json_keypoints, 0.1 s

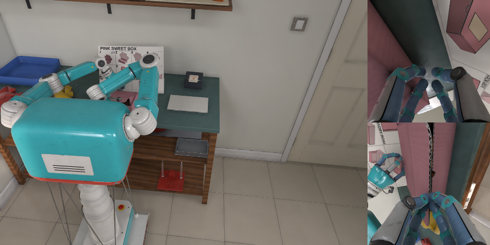R 368 -7 144, 73 10 -68, -52 72 -45, 0, tips 0 -6 124, 7 0 124, 0 8 124, -7 0 124. L 605 -21 71, 13 -45 -88, 91 40 -7, 13, tips 0 15 123, 16 0 123, 0 -11 121, -16 0 123. Base. Camera -800 -475 983, 77 3 -63, 6 -100 3
{"right": {"points": [280.7, -19.2, 225.2, 373.2, -14.2, 148.2, 362.7, 0.3, 139.2], "thumb": [0.0, -5.5, 124.0], "index": [6.7, 0.0, 124.3], "middle": [0.0, 7.8, 124.1], "ring": [-6.7, 0.0, 124.3]}, "left": {"points": [590.0, 33.2, 177.7, 620.1, -14.0, 70.3, 590.4, -27.0, 72.6], "thumb": [0.0, 15.4, 122.7], "index": [15.6, 0.0, 123.3], "middle": [0.0, -10.5, 121.0], "ring": [-15.5, 0.0, 123.2]}, "base": [0.0, 0.0, 0.000]}

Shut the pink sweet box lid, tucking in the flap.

{"right": {"points": [282.5, -30.7, 201.7, 379.8, -16.7, 132.1, 369.2, -2.3, 123.1], "thumb": [0.0, 5.5, 117.0], "index": [-10.3, 0.0, 114.3], "middle": [0.0, -7.2, 114.1], "ring": [9.3, 0.0, 114.3]}, "left": {"points": [589.2, 32.3, 175.0, 623.1, -12.9, 67.0, 584.8, -29.5, 70.1], "thumb": [0.0, 15.9, 122.7], "index": [15.7, 0.0, 123.3], "middle": [0.0, -20.5, 124.0], "ring": [-16.1, 0.0, 123.2]}, "base": [-0.2, 0.0, 0.000]}
